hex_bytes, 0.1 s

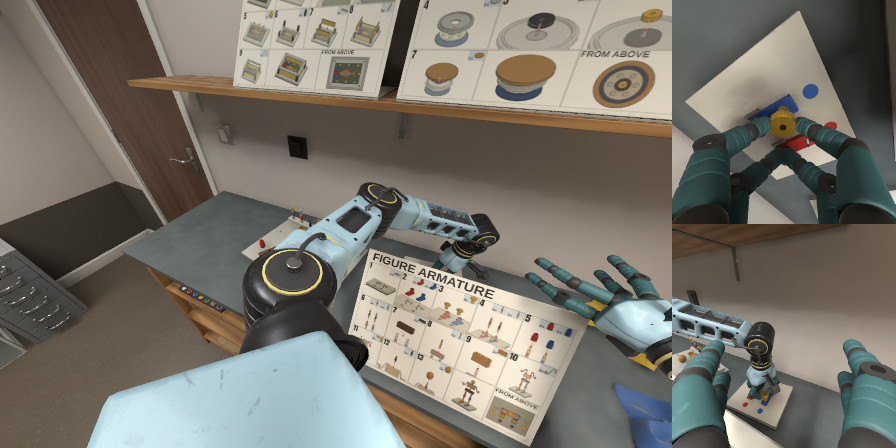R 427 315 262, -4 8 100, 100 0 4, 112, tips 19 -66 131, 19 66 131, -19 66 131, -19 -66 131. L 338 582 470, -11 98 17, -80 2 -60, 19, tips 18 17 130, 19 -19 130, -19 -5 130, -19 4 131. Base. Head 72 38. Camera 653, 0 62 78, 100 0 0

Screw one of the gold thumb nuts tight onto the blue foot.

8008008008008008000008008008008008008008008008008008008008017F480181380485FF5C800800800800800800800800800800800800800800800800800
